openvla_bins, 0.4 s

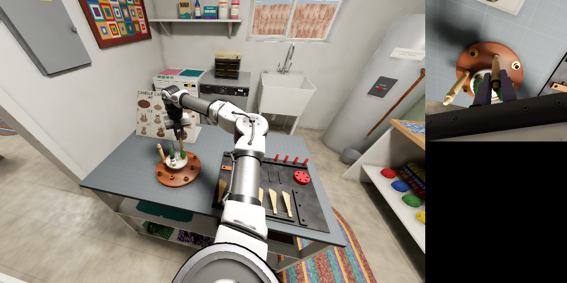R -167 -24 727, 0 75 67, 95 -21 23, 17. Base. Camera 1441, 0 -75 -66

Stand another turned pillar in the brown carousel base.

128 133 131 128 129 129 0 128 128 128
